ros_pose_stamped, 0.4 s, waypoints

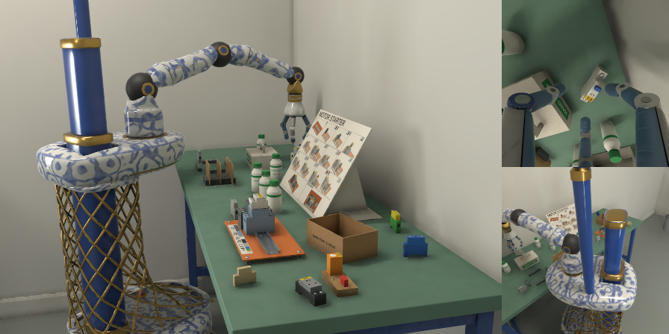R 646 -218 107, -1 0 -100, 0 -100 0, 68, tips 0 -42 147, 36 21 146, -36 21 147. Base. Camera -1051 -1601 516, 70 68 -24, 69 -72 -2
pose: {position: {x: 0.6458, y: -0.2184, z: 0.1067}, orientation: {x: -1.000, y: -0.002, z: 0.006, w: 0.002}}
gripper: {position: 0.0680}
thumb: {thumb_x: 0.0000, thumb_y: -0.0423, thumb_z: 0.1469}
index: {index_x: 0.0365, index_y: 0.0210, index_z: 0.1464}
middle: {middle_x: -0.0361, middle_y: 0.0208, middle_z: 0.1466}
base: {forward: 0.0000, left: 0.0000, turn_left: 0.000}

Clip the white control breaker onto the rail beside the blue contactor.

pose: {position: {x: 0.6525, y: -0.2150, z: 0.0669}, orientation: {x: -1.000, y: 0.008, z: -0.002, w: 0.002}}
thumb: {thumb_x: 0.0000, thumb_y: -0.0418, thumb_z: 0.1468}
index: {index_x: 0.0359, index_y: 0.0208, index_z: 0.1467}
middle: {middle_x: -0.0357, middle_y: 0.0208, middle_z: 0.1466}
base: {forward: 0.0001, left: 0.0000, turn_left: 0.000}
